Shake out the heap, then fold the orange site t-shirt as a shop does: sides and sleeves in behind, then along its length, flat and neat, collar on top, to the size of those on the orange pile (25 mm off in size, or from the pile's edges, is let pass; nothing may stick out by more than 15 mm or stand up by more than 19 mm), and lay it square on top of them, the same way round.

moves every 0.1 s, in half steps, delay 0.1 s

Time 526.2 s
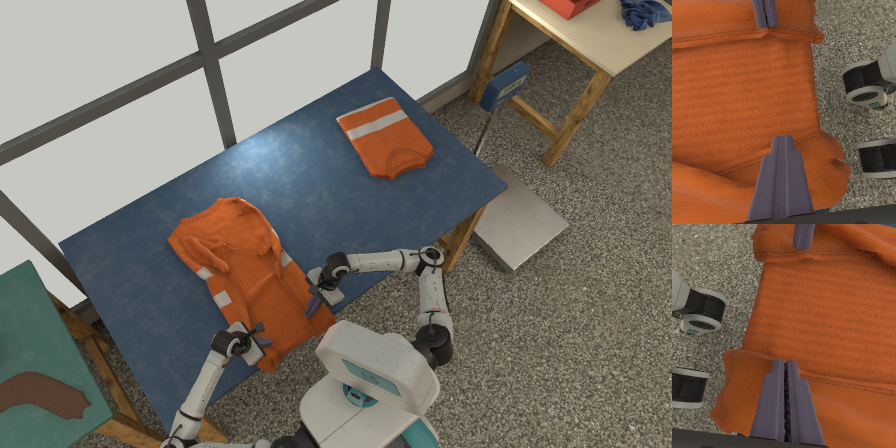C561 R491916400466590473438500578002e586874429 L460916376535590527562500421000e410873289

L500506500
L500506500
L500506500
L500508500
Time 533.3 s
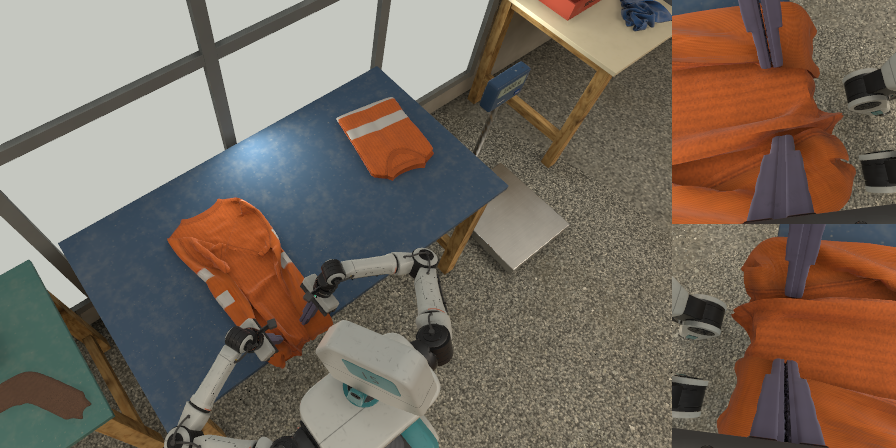C561 R487918395466590473438500578002e581876429 L467920380535590527562500421000e412877295

R499502502 L488500493
L488500493
L488500493
R498502499 L488502493
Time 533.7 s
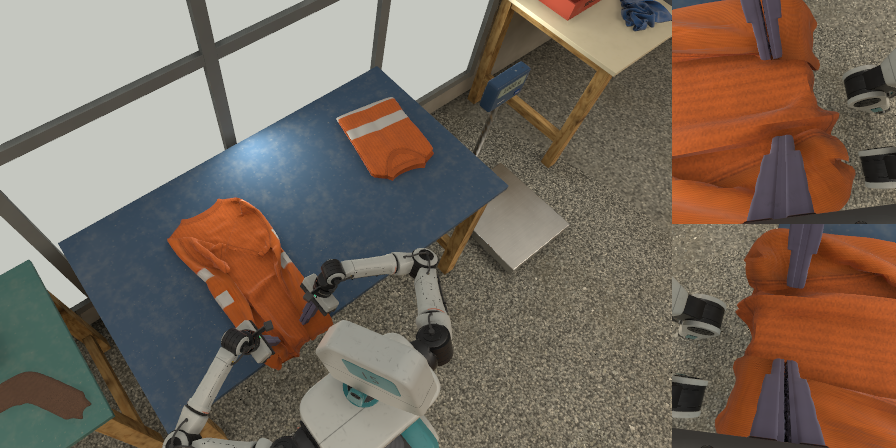C561 R487919395466590473438500578002e581876429 L465920378535590527562500421000e412876293

L488502493
R500502500 L488500493
L488500493
R500502500 L488500493
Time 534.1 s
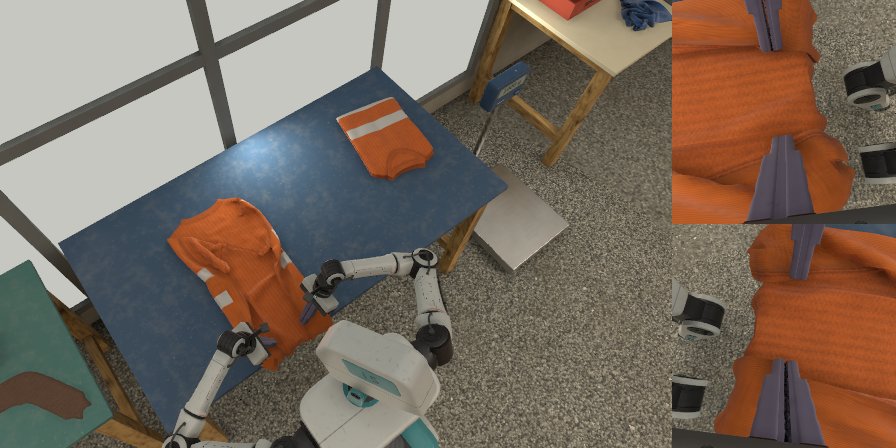C561 R487919395466590473438500578002e581876429 L462920377535590527562500421000e411876290

L490500494
L491502495
R499502502 L491502495
L491500495
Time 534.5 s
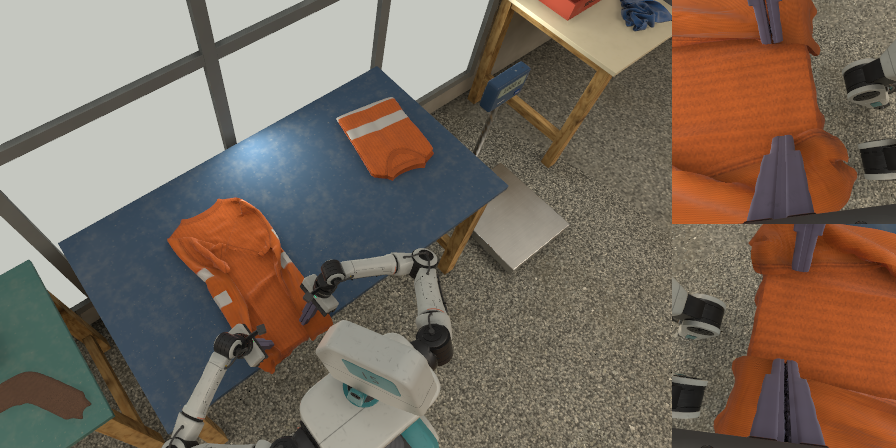C561 R486919395466590473438500578002e581876429 L460920376535590527562500421000e411875288

L493500496
hold
hold
hold
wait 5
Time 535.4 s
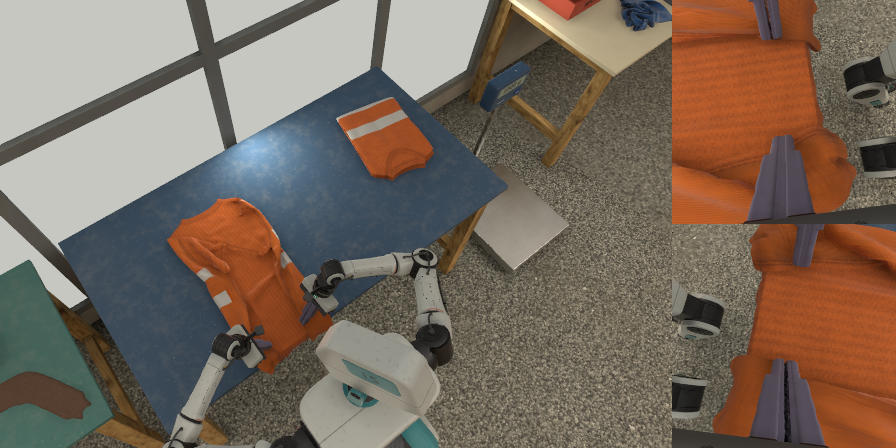C561 R486920395466590473438500578002e581876429 L459920375535590527562500421000e411875287

R500500500500500500520 L498498499499500502500
L498496499
L500494500498500503500
L500490500498500503510
L497490501498500503509
